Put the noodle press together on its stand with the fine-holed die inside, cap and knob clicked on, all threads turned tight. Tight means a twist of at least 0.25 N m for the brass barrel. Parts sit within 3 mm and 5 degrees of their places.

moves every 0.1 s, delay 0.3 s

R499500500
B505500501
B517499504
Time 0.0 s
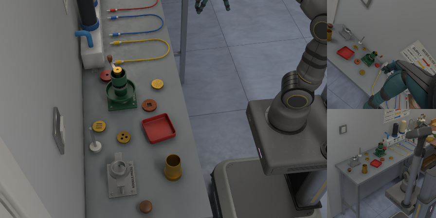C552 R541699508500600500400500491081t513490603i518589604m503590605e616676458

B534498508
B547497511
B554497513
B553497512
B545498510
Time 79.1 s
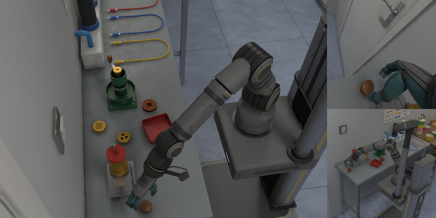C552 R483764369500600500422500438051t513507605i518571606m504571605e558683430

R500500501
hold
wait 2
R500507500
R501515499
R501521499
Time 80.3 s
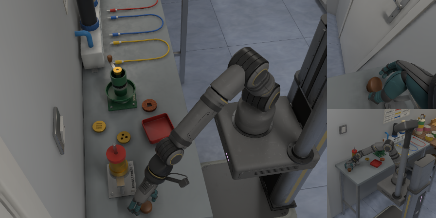C552 R483774369500600500422500438049t513509605i518570606m504570605e555685427

Rt500505499i500496499m500498499
Rt502520495i499489496m500496497
Rt503533488i499482493m500492495
Rt504535487i499480493m500490496
Rt504535486i499477492m501487496
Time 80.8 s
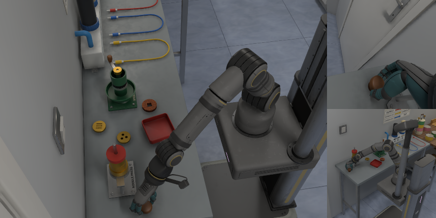C552 R483776369500600500422500438033t513515605i518560606m503560606e554686427

Ri499476492
Rt503534486
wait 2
R500491500
R499479501
R497461503
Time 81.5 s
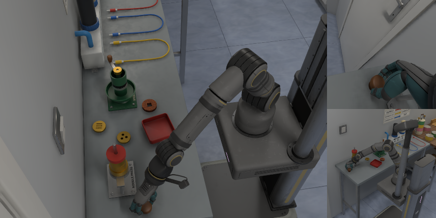C552 R483776369500600500422500438030t513518604i518561605m504560605e554686427

R495448506
R491439511
R487436517
R481437524
R477439529
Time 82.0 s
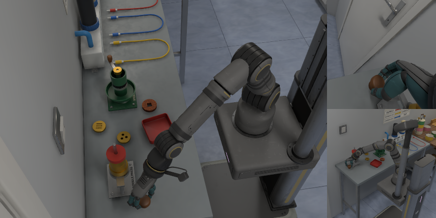C552 R482766369500600500422500438030t513518604i518561605m504560605e557683430

R475442532
R474443533
R474444533
R474445532
R475451531e488504498
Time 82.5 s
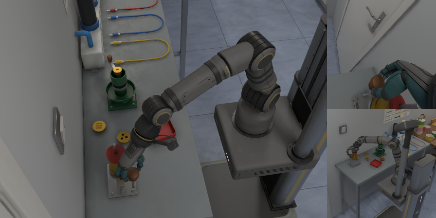C552 R475740378500600500422500438030t513518604i518561605m504560605e560680437

R477460528
R483481522
R488500516
R493511509
R496511505
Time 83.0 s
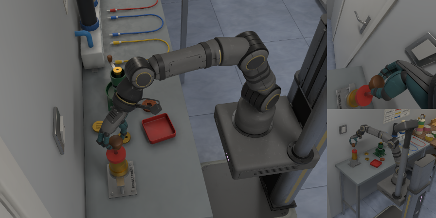C552 R465718392500600500422500438030t513518604i518561605m504560605e556681438

R499507502
R500504501
R500502500
hold
hold
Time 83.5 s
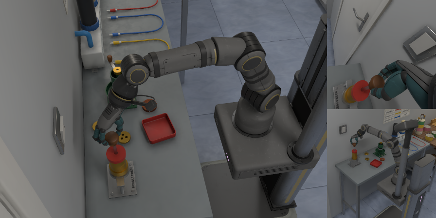C552 R462720396500600500422500438030t513518604i518561605m504560605e554682438

hold
R501503501
R502506501500500501500
R502509500
R501508500
R500506501
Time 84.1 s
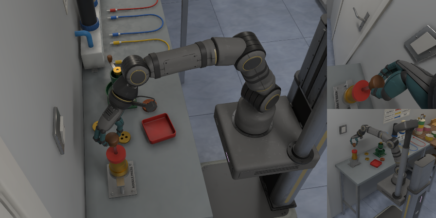C552 R462721396500600500422500438030t513518604i518561605m504560605e555681439

R500503501
hold
hold
hold
R500503501t504535486m500486495
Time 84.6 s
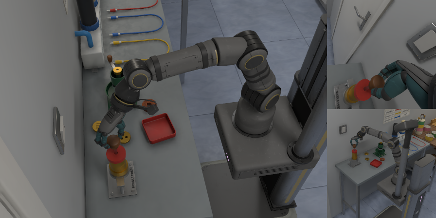C552 R462724396499600500422499438030t513518604i518561605m504560605e556681439

R500507501t504536485i499475491
R499510501
R499510500
R499513500
R499515500
R499515500
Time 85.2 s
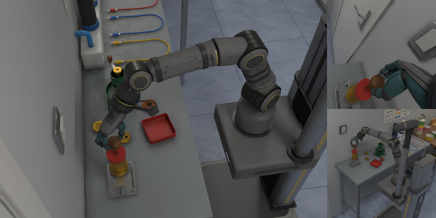C552 R463725396499600500422499438030t513518604i520560605m503560605e556681439

hold
R499514500
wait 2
R499510500
R499506500
R499503500
R499501500
hold
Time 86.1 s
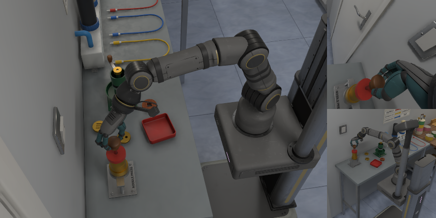C552 R463726396498600499422498438030t512518604i520560605m503560605e556681439

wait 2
Rt503528491i497481495m501490497
Rt501510498i499493499m500496499
Rt500499500i500501500m500501500
Rt500499500m500501500
Rt500499500i501502500m500502500
Rt500499500i500502500m500502500
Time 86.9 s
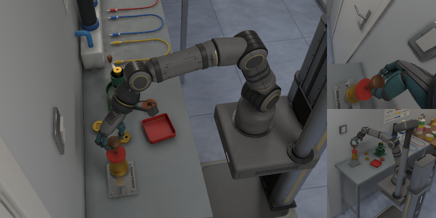C552 R463725396499600500422499438031t512517604i520561606m503560605e556681439

Rt501494500i500505500m500505500
Rt501489500i499510500m501511500
Rt501489500i498510500m501511500
Rt500494500i498506500m501507500
Rt500499500m500502500
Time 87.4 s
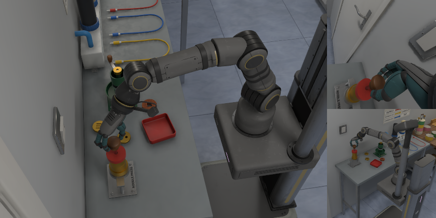C552 R462726395499600500422499438037t512514604i520564606m503563605e556681439

R500495501
R500488501
R501477501
R503468503
R510466506
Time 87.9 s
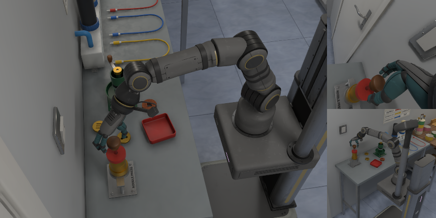C552 R462726395499600500422499438057t512504604i518573606m503574605e556681439

R519469511
R529475515
R538481520500499499500
R539485520
R535488518
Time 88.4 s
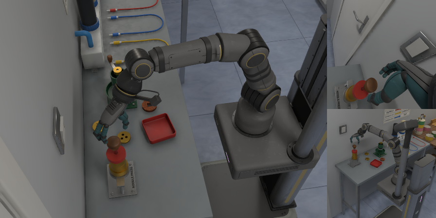C552 R465714397499600500422499438056t512505605i518573606m503574605e558680440

R527491514
R518494510
R510497506
R504499503
hold
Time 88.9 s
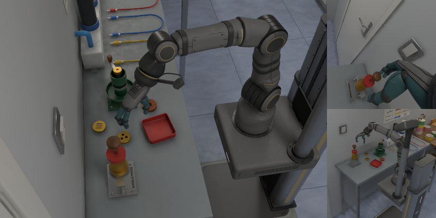C552 R480708404499600500422499437056t512505605i518573606m503574605e571676449

hold
hold
hold
hold
hold
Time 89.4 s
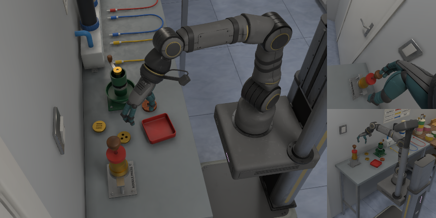C552 R483707405500600500422500437056t512505605i518573606m503574605e573675451

hold
hold
hold
hold
hold
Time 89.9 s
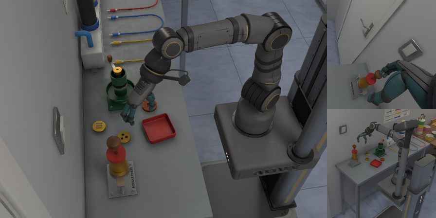C552 R483707405500600500422500437056t512505605i518573606m503574605e573675451

done
